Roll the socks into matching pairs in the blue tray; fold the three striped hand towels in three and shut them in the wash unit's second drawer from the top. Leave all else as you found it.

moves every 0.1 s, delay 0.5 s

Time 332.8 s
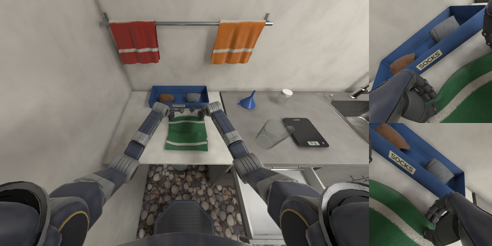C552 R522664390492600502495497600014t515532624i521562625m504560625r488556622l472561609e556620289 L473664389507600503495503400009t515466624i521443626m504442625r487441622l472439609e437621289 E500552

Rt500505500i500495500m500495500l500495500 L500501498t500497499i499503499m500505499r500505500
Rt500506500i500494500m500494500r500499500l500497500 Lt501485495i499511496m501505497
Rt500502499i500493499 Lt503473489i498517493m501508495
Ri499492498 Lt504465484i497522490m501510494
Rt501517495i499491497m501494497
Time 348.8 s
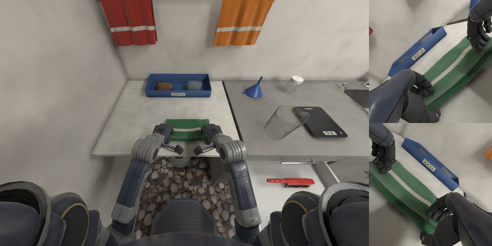C552 R520637334493596527482472594031t516523624i521569625m504570625r488569621l472571609e545634231 L476637335507596527482528406031t515477624i521431625m504430625r487432622l472427609e442635235 E500552

R500503502507500501500t500503501i500494500m500496501r500496500l500495500 L500503502507499499500t500497500i500504500m500504500r500506499l500506500
R500503501505500501500t499502501i500494500m500496501r500495500l500495500 L499503501505500499500i500504500m500504500r500506499l500506500
R500503501503500500500t499503501i500494500m500495500r500495500l500495500 L499502501503500500500t499498500i500504500m500504500r500506500l501506500
Rt499504500i500493499m500493499r500495500l500495500 Lt499498501i500505500m500504500r500505500l501506500
Rt499505500i500492499m500493499r500495500l500495500 Lt499498501i500505500m500504500r500506500l500506500
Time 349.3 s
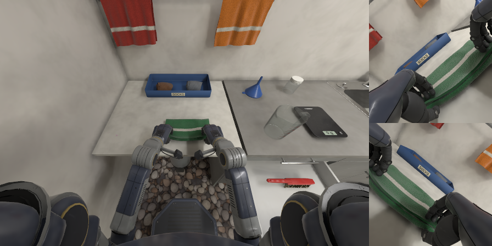C552 R520637336490592538483461591020t515527624i521562626m504564625r488563621l472564609e542633225 L476636336509592537483538409021t516472624i521436625m504436625r487440622l472434609e444634228 E500552

Rt499506499i500493498m500493499r500495500l500495500 Lt499497500i500505500m500505500r500505499l500506500
Rt499501500i500492498m500493499r500495500l500494500 L500502500t499495500i500506500m500505500l500506500
Ri500497499m500493499r500495500 Lt499494500i500506500m500505500
Rm500492498r500495500 Lt499496500i500507499m500506500
R501503500m500492498r500495500 Lt499499499i500508498m500507499r501502500
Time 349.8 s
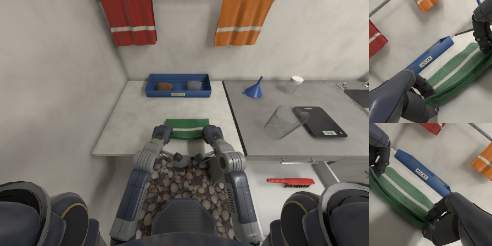C552 R520637336489589544483455588009t516532625i521555626m504558626r488556622l472556609e540631220 L475637337509590543484544412011t516468624i521442626m504441625r487448622l473444610e446632223 E500552

Rt500515496i499491497m500494497 Li500505499m500508499
Rt501527490i498485494m501492495 Lt500489497i499507497m501504497
Rt503536485i497480491m501489494 Lt501476493i498512495m501506496
Rm501489494 Lt503465486i498517492m501509494
Rt502534485 Lt503463484i498518492m501510495
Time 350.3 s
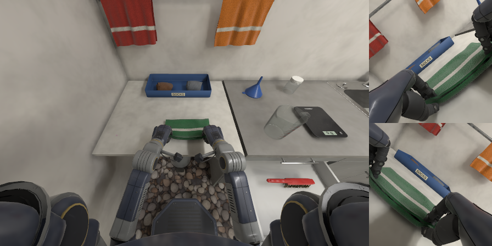C552 R520636337489589544483455588006t516531625i522551626m504553627r487549622l472549609e540631220 L476636337509590544484545412006t516467625i522447627m504446627r487452622l472451610e446632223 E500552

R501502500t502535484m501489494 L500502500
R501501500m501488494 L500500500i499521491
R501498501 L500498500
R501496501 L500495501
R501492502 L500492502t503465484
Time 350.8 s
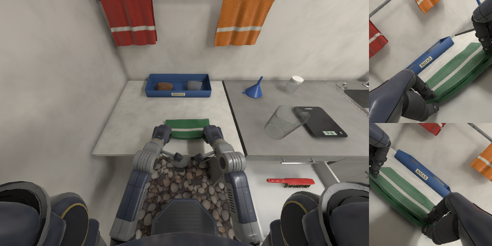C552 R520637337489589544483455588002t517534625i522551626m503552626r487548622l472549609e540631220 L476637337509590543484545412003t515466625i520448626m504448626r488453622l472451610e446632223 E500552

R501489503 L500489502
R501487503 L500487502
R500485503499500500500 L500485502
R500482506 L500482504499500500500
R500480508498500500500 L500480507498500500500
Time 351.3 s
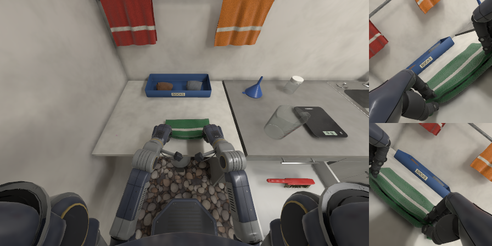C552 R520635337490590543483455588001t517534625i522551626m502550626r487547622l472549609e541631221 L476635337509590543484544412002t516465625i521448626m505448626r488453622l472451610e446633224 E500552

R500478509497500499500 L500478510497500500500
R500476510497500499500 L500476510497500501500
R500474508497500499500 L500474508497501501500
R500473504497500500500 L500473505497501500500
R500473502497500500500e518492544 L500473502497500500500
